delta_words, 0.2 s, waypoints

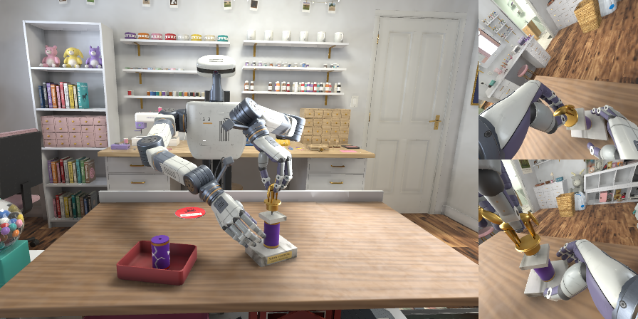R 54 359 765, 74 66 12, 16 -1 -99, 74, tips 15 2 125, 21 91 126, 4 91 125, -13 92 122, -28 93 108. L 98 234 763, 4 100 -4, -78 5 62, 10, tips 16 -31 124, 20 -56 126, 5 -56 125, -12 -49 121, -28 -50 110. Base. Camera 439, 0 21 98, 100 -2 0

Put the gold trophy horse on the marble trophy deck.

R right 0 close 1t500500500i500500500m500500500r500500500l500499500 L down 7 cw 1 close 10t502481494i499514494m500507497r500500500l500500500 B500500500
